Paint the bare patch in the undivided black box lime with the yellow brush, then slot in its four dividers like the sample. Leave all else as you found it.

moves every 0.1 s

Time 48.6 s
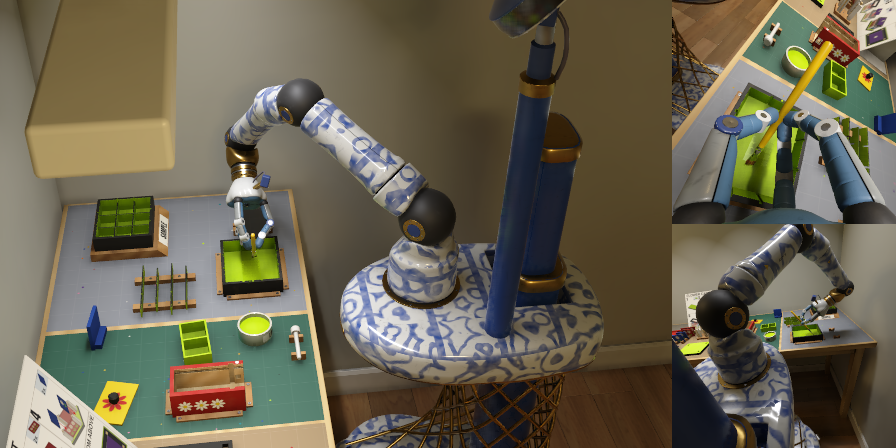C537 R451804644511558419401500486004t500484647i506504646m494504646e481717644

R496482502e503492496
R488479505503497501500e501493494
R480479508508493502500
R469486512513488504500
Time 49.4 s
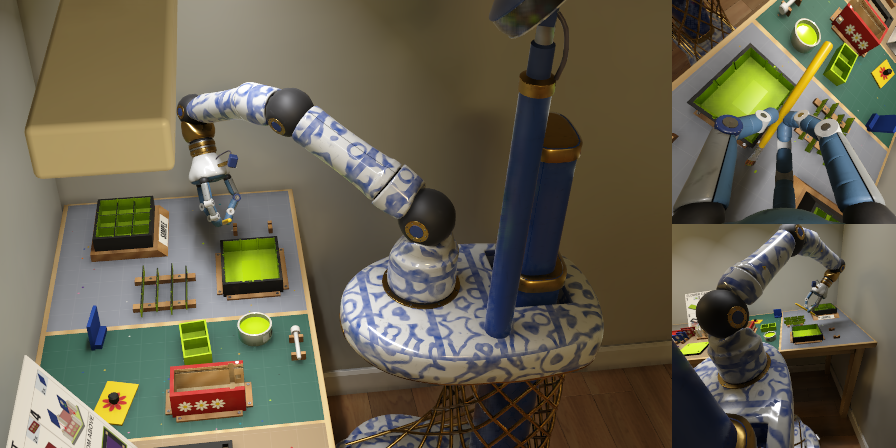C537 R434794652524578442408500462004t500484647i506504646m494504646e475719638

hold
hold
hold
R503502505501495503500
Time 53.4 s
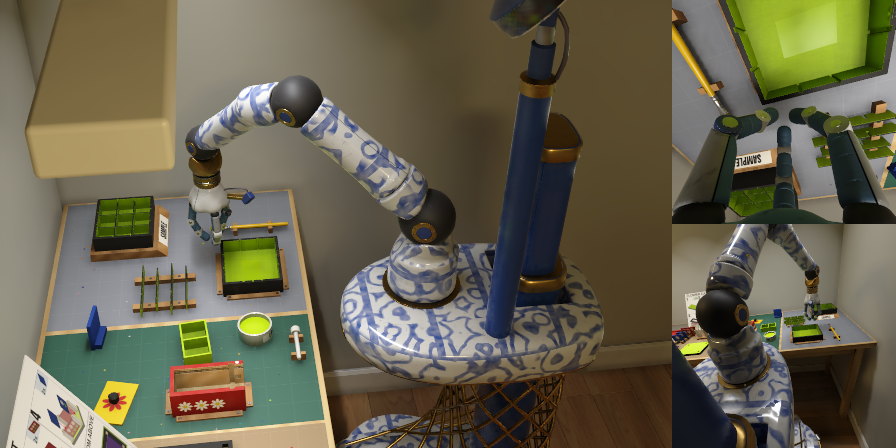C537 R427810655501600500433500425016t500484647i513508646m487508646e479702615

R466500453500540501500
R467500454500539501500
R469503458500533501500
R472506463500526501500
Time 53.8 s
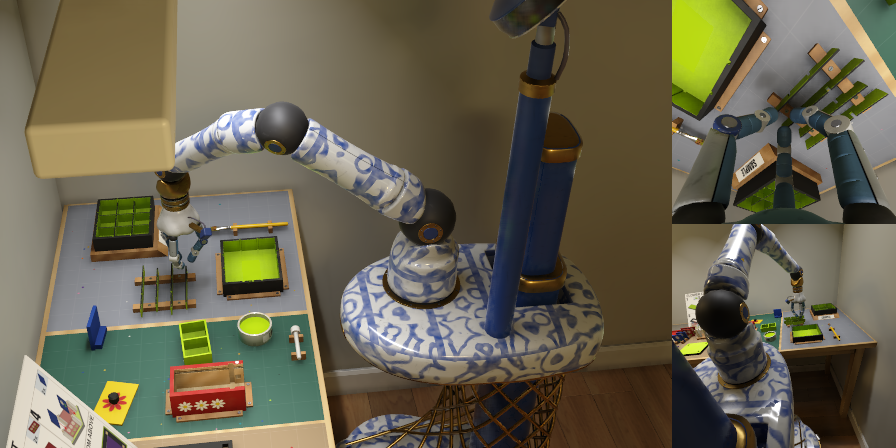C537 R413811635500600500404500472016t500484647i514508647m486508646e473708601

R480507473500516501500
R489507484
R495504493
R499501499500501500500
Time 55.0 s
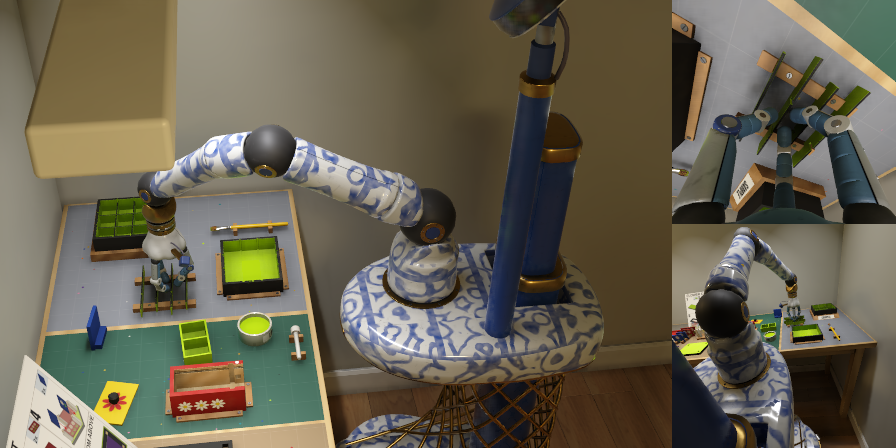C537 R407820628500600499401500487016t500484647i514508647m486508646e469715596

Rt500505500i496497500m503498501
R500502500t500505500
Rt500505500i495497500m505497500
Rt500505500i495497500m505497500
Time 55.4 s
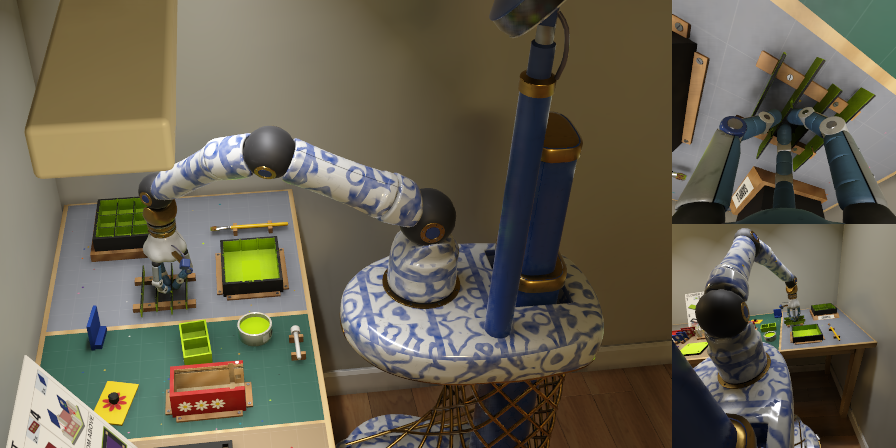C537 R407821628500600500401500487008t500489647i511506647m489507647e468716596

Rt500500499i499500500m505497500
Rt500499499m506496499
Rt500506497i493495496m507495496
R500497500t500515493i483489489m516490488
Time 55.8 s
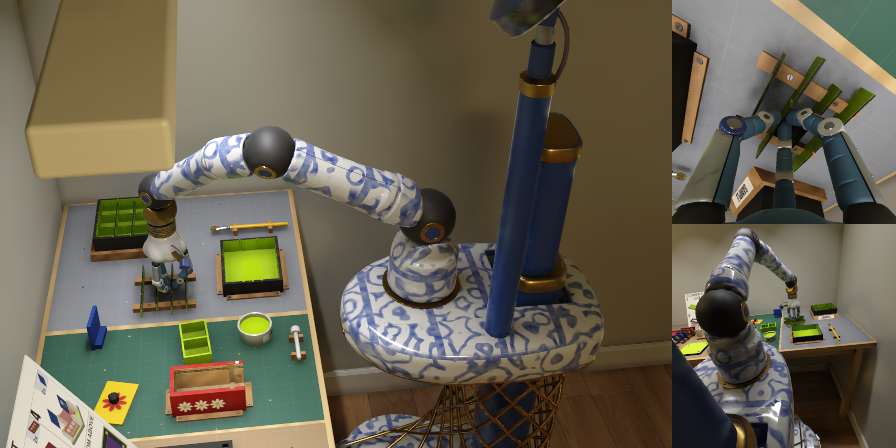C537 R407821628500600500401500487004t500488647i509505647m494505647e468716596

R500493500t500522488i475485481m523486480
R500485500t500522487i475485480m524485479
R501477501m523485480
R507473504
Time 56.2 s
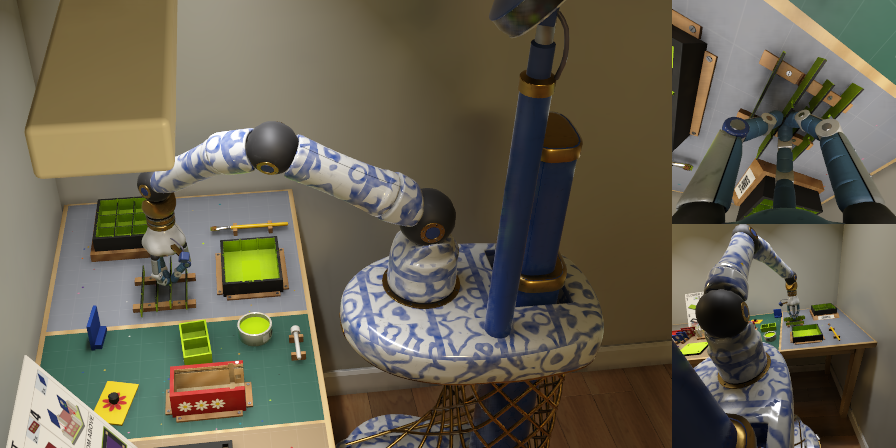C537 R408815628500600499401500486000t500491646i506504646m495504646e470713596

R516474508t500521487
R530484515
R543494521500500500500
R550499525
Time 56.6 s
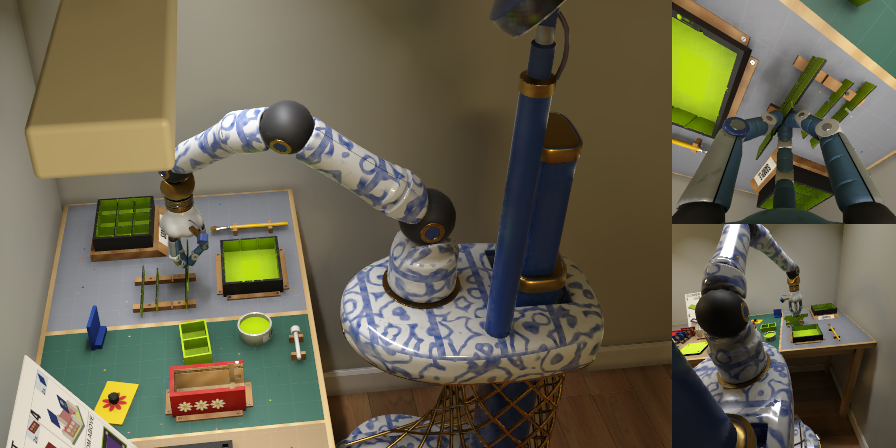C537 R417808633499600499401499487000t500491646i506504646m495504646e478702598

R551500526500499500500
R548501524e519482510
R544503521
R531506515
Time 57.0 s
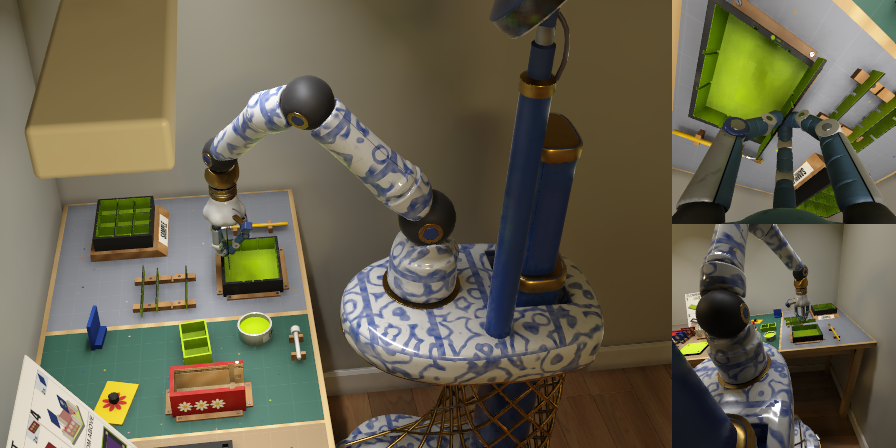C537 R441809644498600499401498486000t500491646i506504646m495504646e486693604

R517508508
R506507503
R501505501
hold
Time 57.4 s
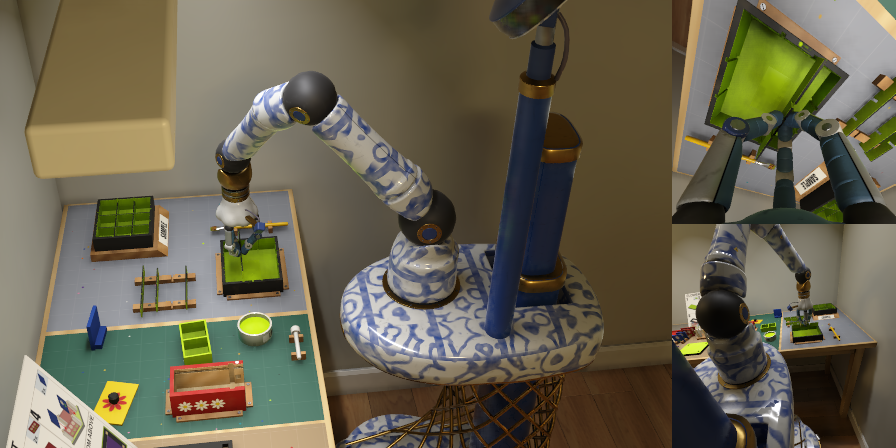C537 R445812646499600499401499486000t500491646i506504646m495504646e486693605

hold
hold
R501502500498500498500
R502504501495500497500
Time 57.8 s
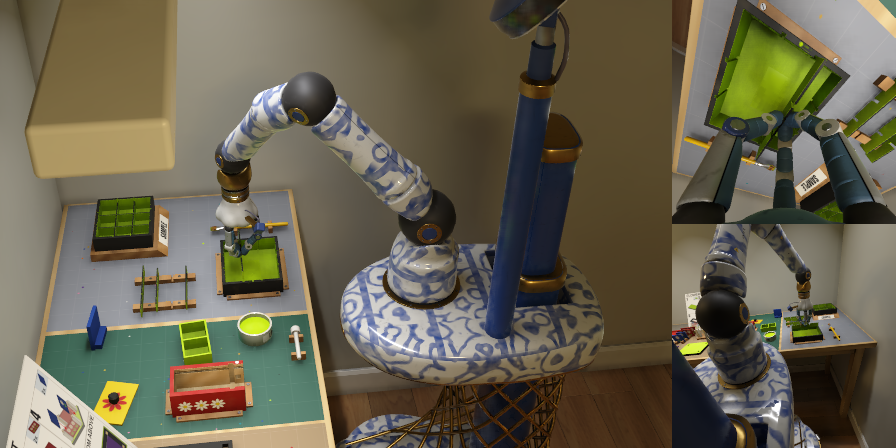C537 R445812646500600498401500486000t500491646i506504646m495504646e486694606

R501504501
R500503500499501499500
R499502500
R498501500
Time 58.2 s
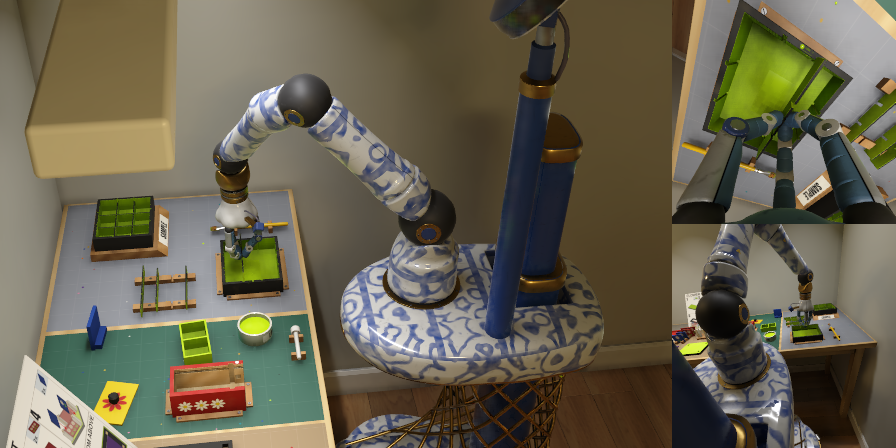C537 R445814647502600495401502486000t500491646i506504646m495504646e484695607

R499501501501500500500
R500501501503500501500
R501501500
R502501500502499500500
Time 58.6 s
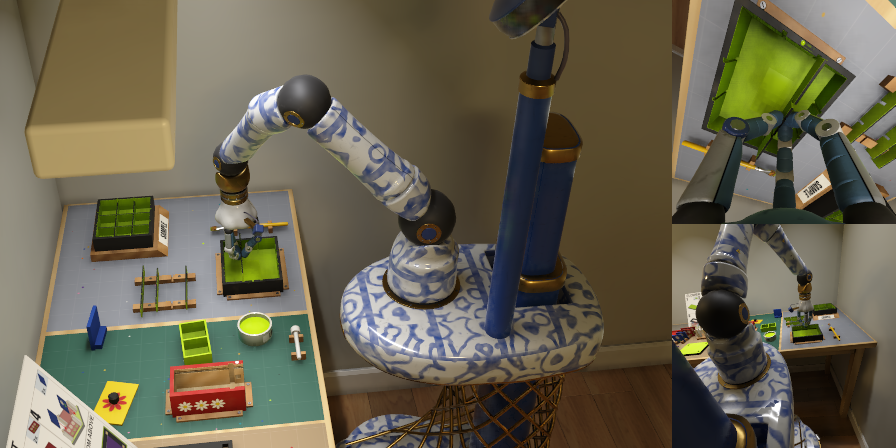C537 R445814647501600498401501487000t500491646i506504646m495504646e484695607

R501503499
R500503499500500500500
hold
R500500500
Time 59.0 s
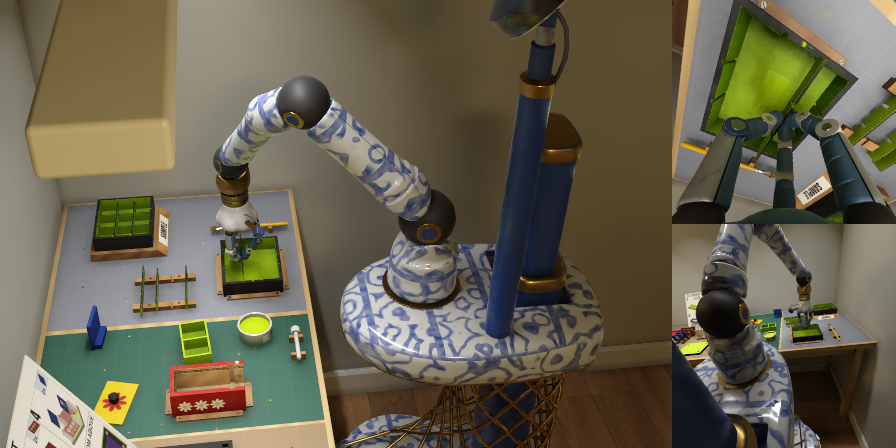C537 R445815647502600499401502486000t500491646i506504646m495504646e484696606

hold
hold
R500505500
R500509500
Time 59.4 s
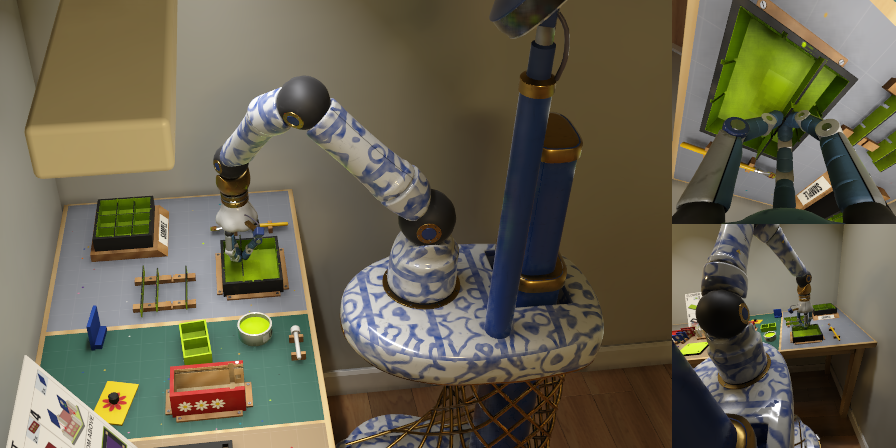C537 R445815647502600499401501486000t500491646i506504646m495504646e483696606

R500511500
R500511500
R500510500
R500507500t500516491i481488486m518488486
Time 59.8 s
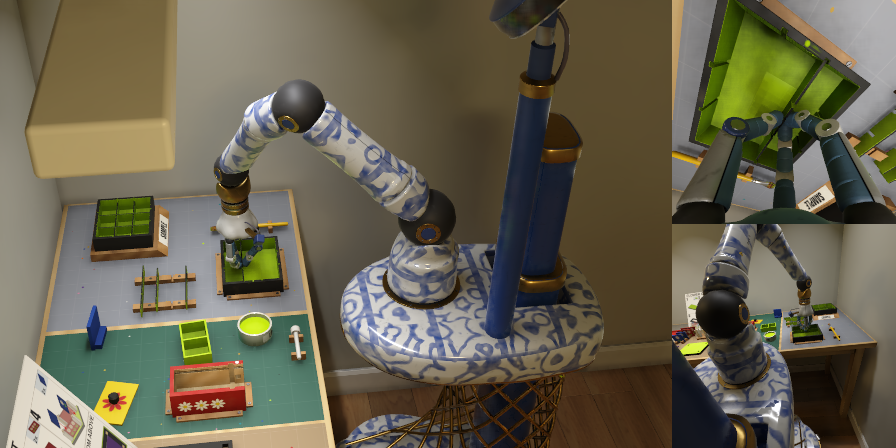C537 R445821647502600499401502486000t500491646i506504646m495504646e481699608

R500504500t500506497i493496496m507496496
R500502500t500499500i501500500m499500500
R500501500t500499500i501501500m499500500
Rt500498500i501501500m499500500
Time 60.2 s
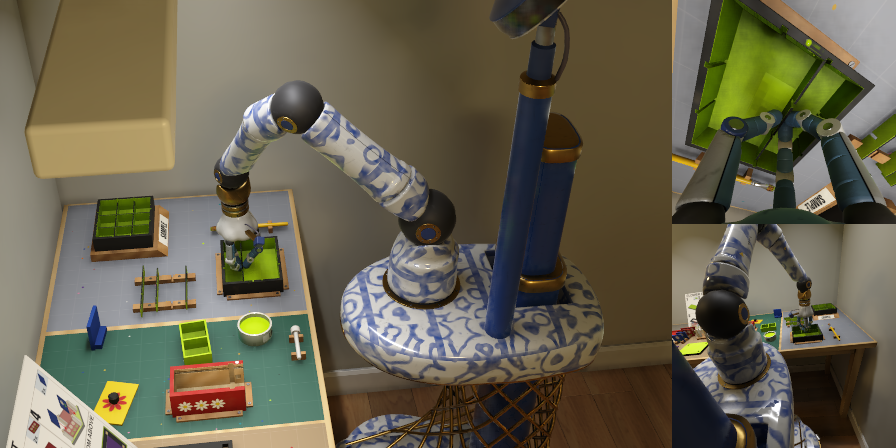C537 R445822647502600499401501486002t500489647i507505646m494505646e480699608

Rt500498499i502501499m498501499
Rt500495499i505502499m494503499
Rt500494500i505502500m492503500
Rt500496501i505502501
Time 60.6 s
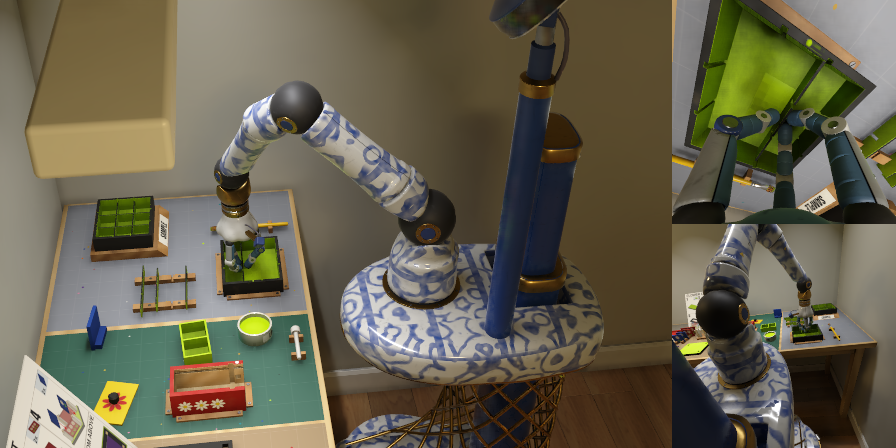C537 R445822647502600499401501486009t500486646i510507645m491507646e480699608

Rt500499501m496501501
R500496500
R500492500t500501500
R500483500
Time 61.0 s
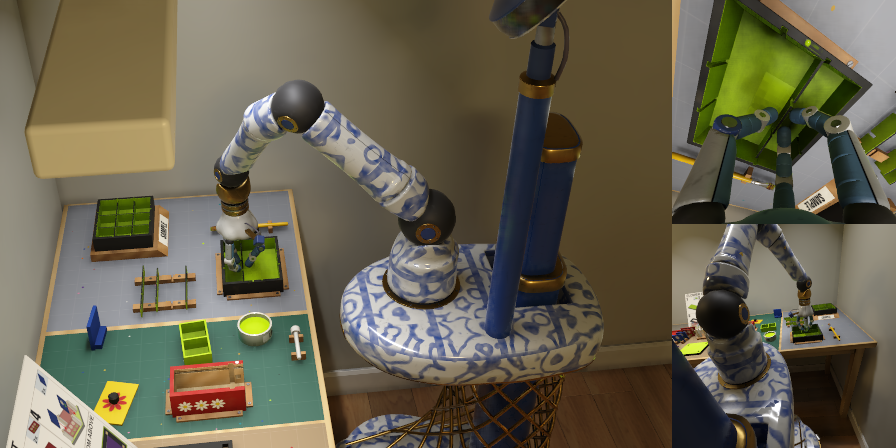C537 R445820647502600499401501486017t500483647i513508646m485509646e481698608

R497476499i501500500
R485477494
R472483489
R460491485501500500500e487512485
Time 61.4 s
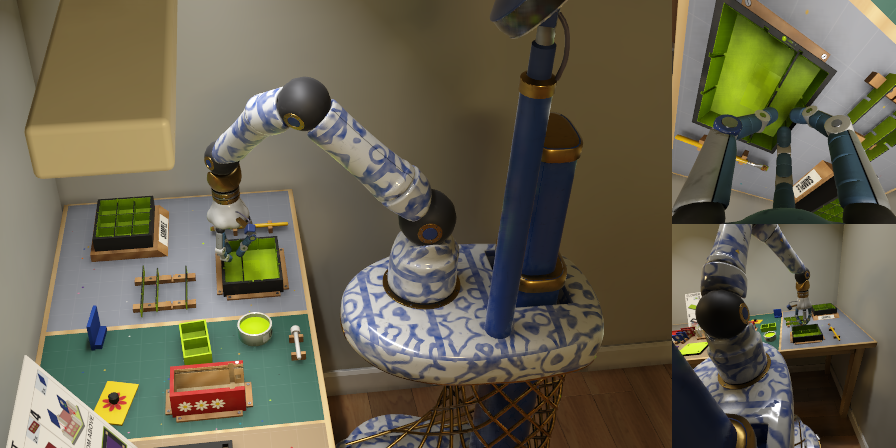C537 R439811644502600499401501486017t500483647i514508646m485509647e483696604

R451497481501500501500e481520485
R447500479e479524489
R447501479e480526492
R448501479500500502500e480528494
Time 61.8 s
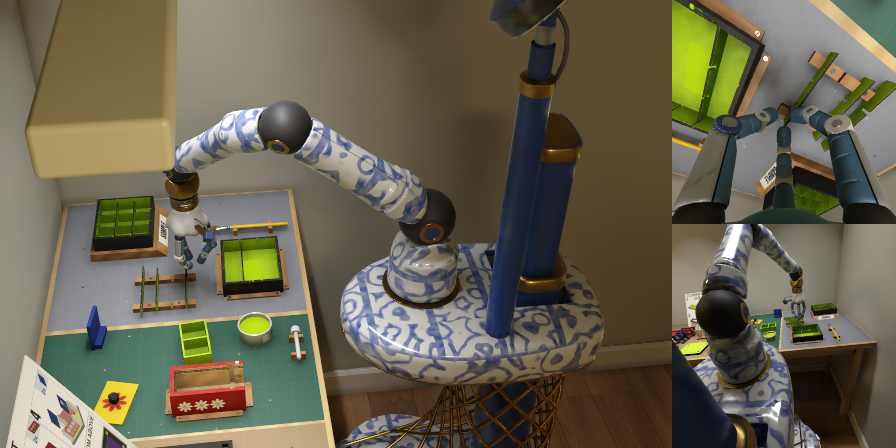C537 R420810637502600500401502486017t500483647i514508646m485509647e474706599

R448501480e480531496
R452503481
R458506484
R470507489500501502500
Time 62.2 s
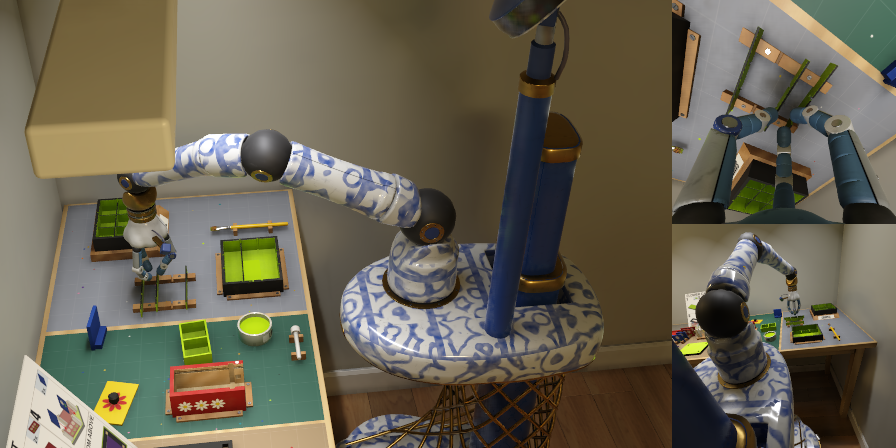C537 R397811627501600500401501486017t500483647i514508646m485509647e466721598

R482506494
R492504497
hold
hold
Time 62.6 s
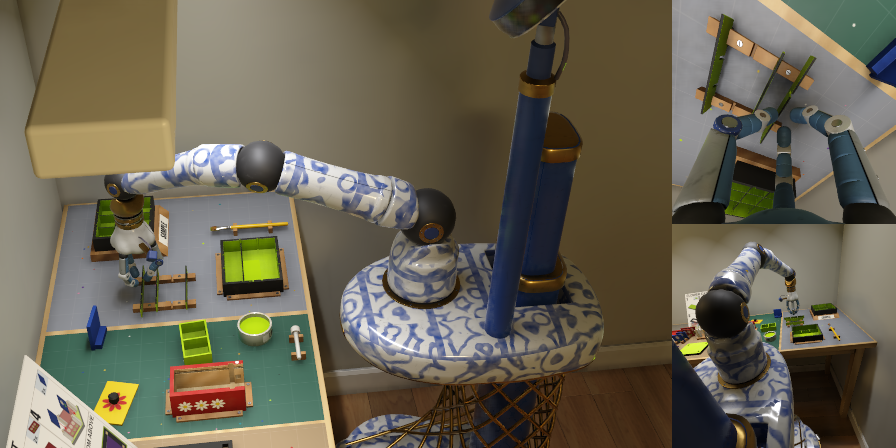C537 R392813625500600500401500487017t500484647i514508646m485509647e464725599

hold
R500504501
R500509501500499500500
R500512501
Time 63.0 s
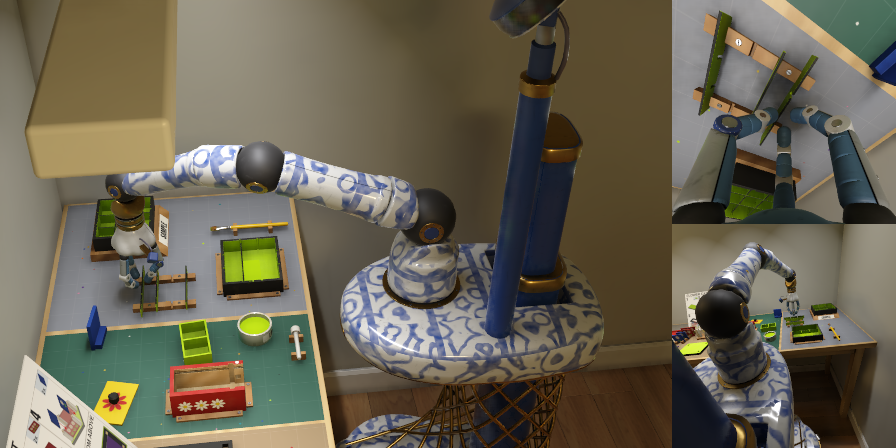C537 R392815626499600500401499486017t500484647i514508646m485509647e464726599

R500513500
R500511500
R500508500t500503500i498499500m502499500
R500505500t500505500i496498500m504498500
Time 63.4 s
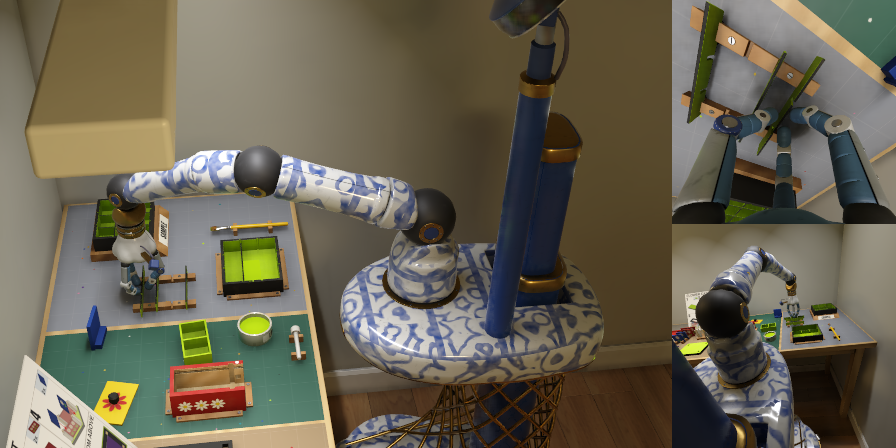C537 R391820626499600500401499486017t500484647i514508646m485509647e463729599

Rt500505500
Rt500505500i496498500m504497500
Rt500505500i496497500m504497500
Rt500502500i496497500m504497500
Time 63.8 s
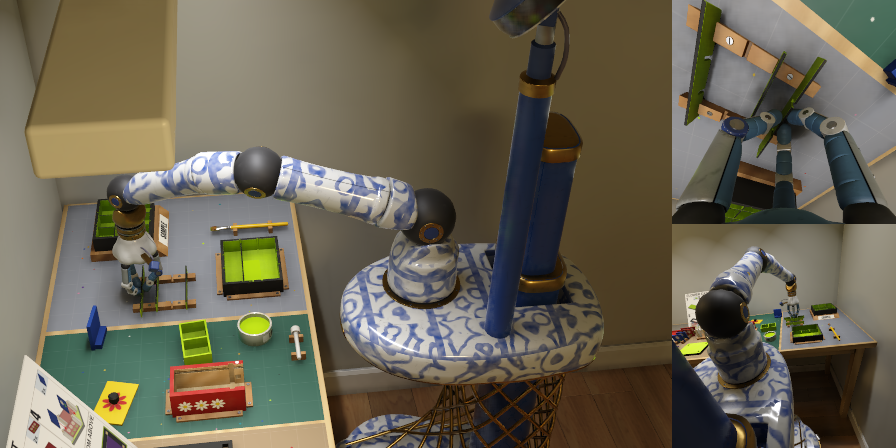C537 R391820626499600500401499486007t500489647i510506647m490506647e463729599

Rt500500499i500499500m505497500
Rm506496499
R500498500t500506497i495497497m505497497
R500493500t500515493i484491491m514491490
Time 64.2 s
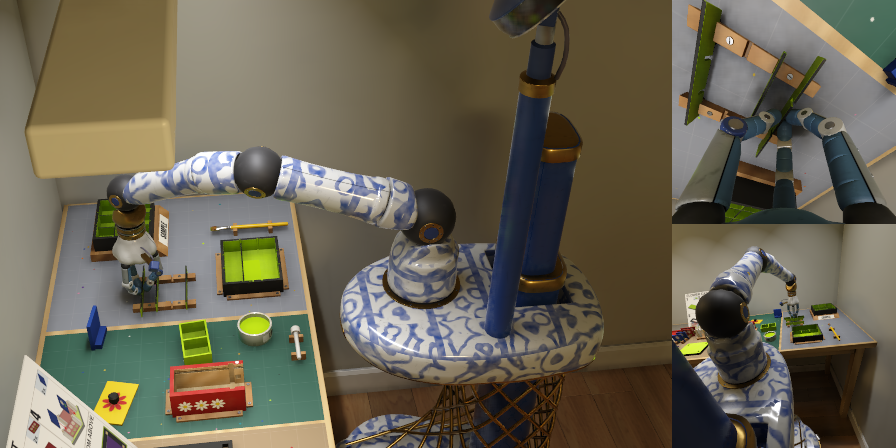C537 R391820626499600500401499486005t500488647i509506647m493505648e463729599

R500484500t500522488i476486483m521487483
R502477501t500523487i476484481m523484480
R508474503i477485481
R517475506t500521487i477485481
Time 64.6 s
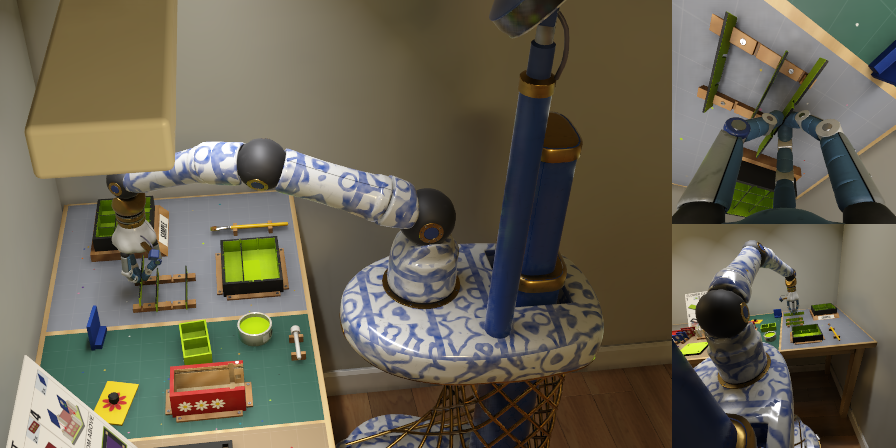C537 R393812626499600500401499486000t500492646i505505645m495505646e465723599

R532483511
R545493516e520465495
R552498519500500499500
R555499519
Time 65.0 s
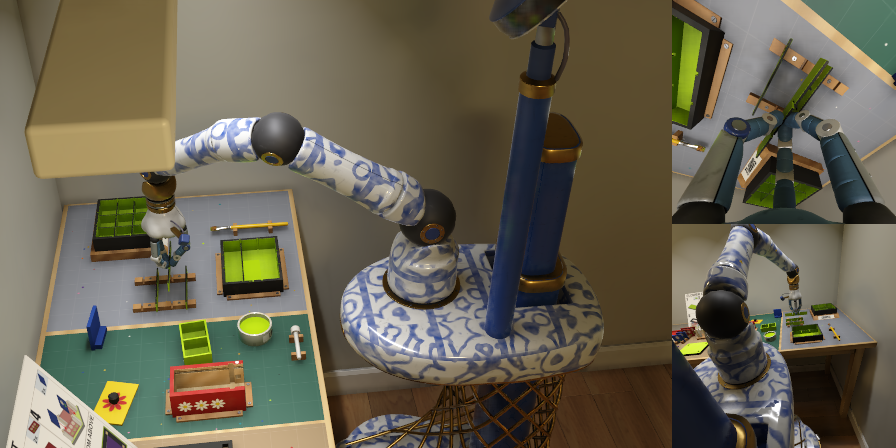C537 R410807633499600500401499486000t500492646i505505645m495505646e474708598

R556500520
R555501520
R554501519
R555500519e521479508
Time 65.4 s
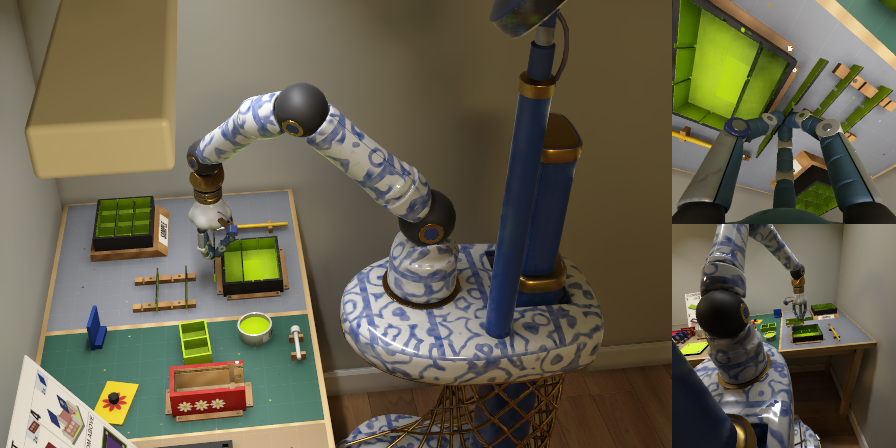C537 R434808641499600500401499486000t500492646i505505645m495505646e484695602

R552501518
R546503517
R532506512
R518508507
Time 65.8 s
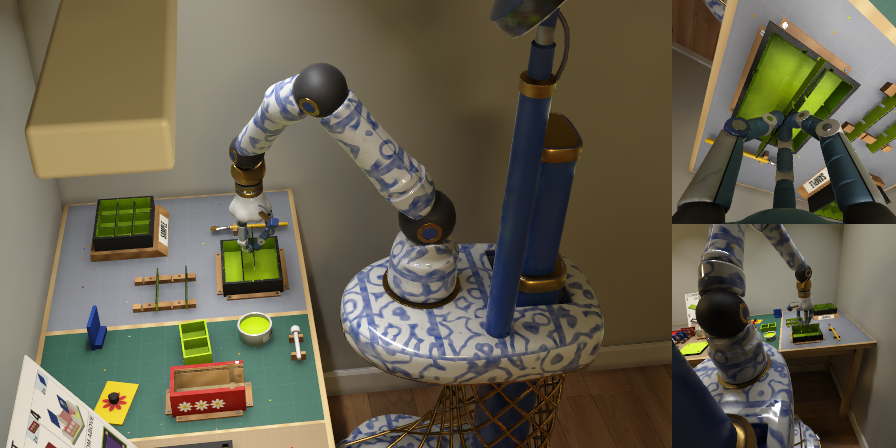C537 R453810648499600500401499486000t500492646i505505645m495505646e491689606

R507507502
R502505501m522483481
hold
hold
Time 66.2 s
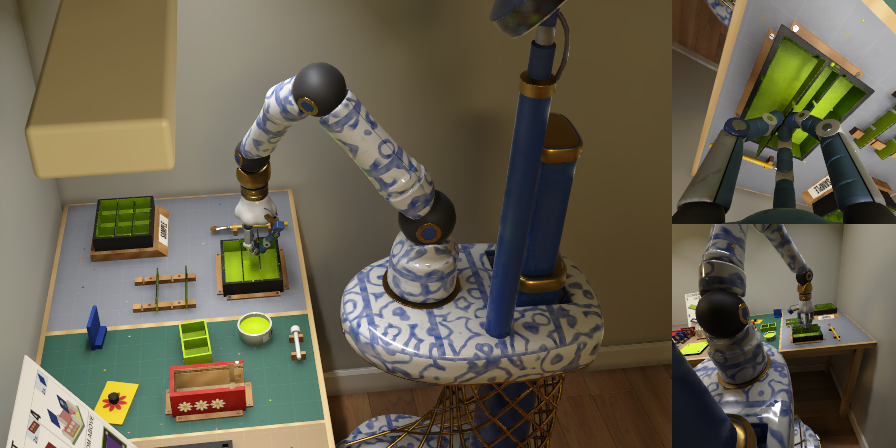C537 R455812648499600500401499486000t500491646i505505645m495504646e491689607

hold
R500502500499498498500
R501504500497497497500
R500504500
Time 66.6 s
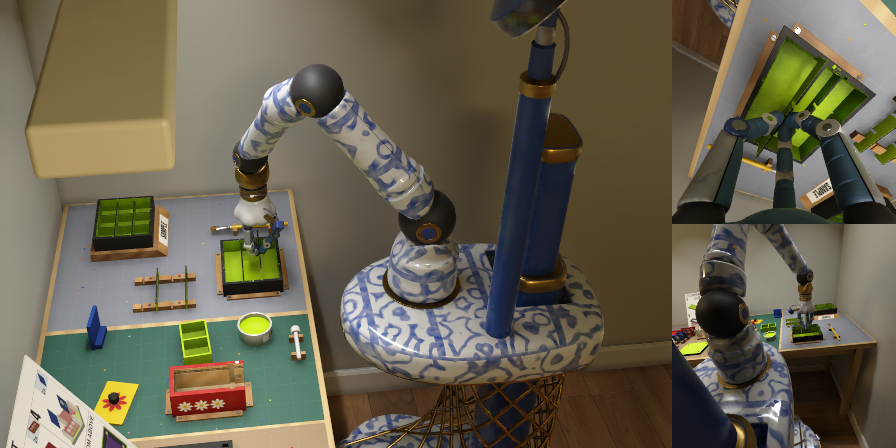C537 R455812648501600499401501484000t500491646i505505645m495504646e489691608

R500503500499500499500
R499502499
hold
R499501500502500500500
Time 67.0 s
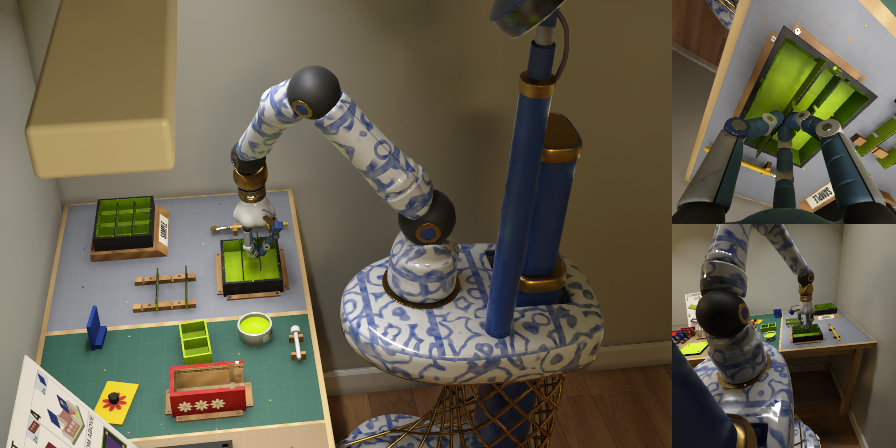C537 R455814648503600497401502484000t500491646i505505645m495504646e488692608

R500501501503500501500
R501501501503500501500
R502501501
R501502500
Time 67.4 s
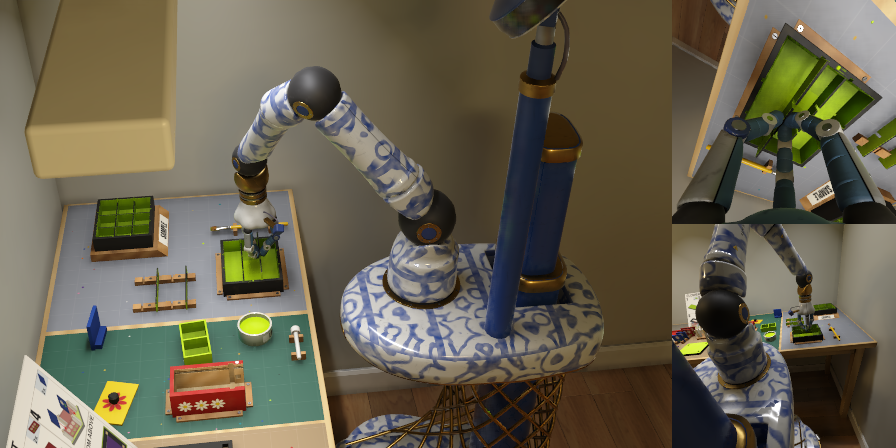C537 R455814648502600501401502484000t500491646i505505645m495504646e488691607

R500503499m521483481
R499502499
hold
hold
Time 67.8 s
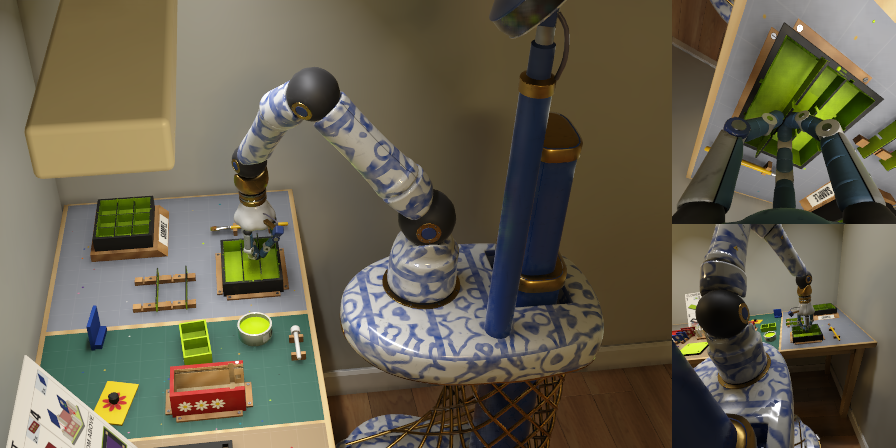C537 R455815648502600501401502484000t500491646i505505645m494504646e488692607

hold
R500504500
R501509500
R501511501
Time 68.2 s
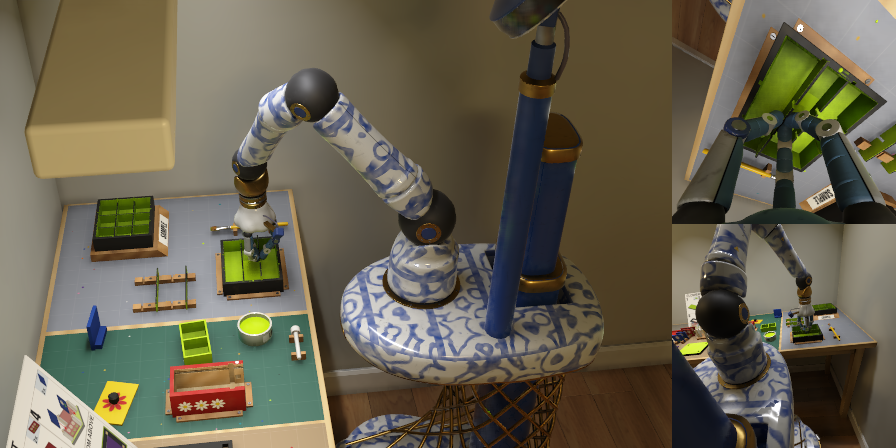C537 R455817648502600501401502484000t500491646i505505645m494504646e487693608

R500511501
R500510500
R500507500t500517490i482488487m517487487
R500504500t500506497i494496496m506495496
